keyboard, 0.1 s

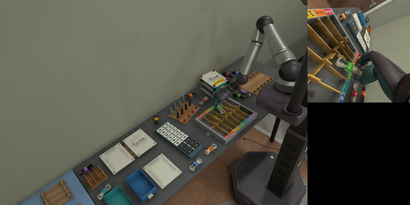R 296 1193 1264, -37 88 28, -76 -11 -64, 22, tips 15 28 124, 24 66 125, 6 65 125, -10 43 56, -22 42 51. Base. Camera 1298, -8 66 74, 99 12 0

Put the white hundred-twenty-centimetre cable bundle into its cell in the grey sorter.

> a1 f5 s1 i1 q1 x15
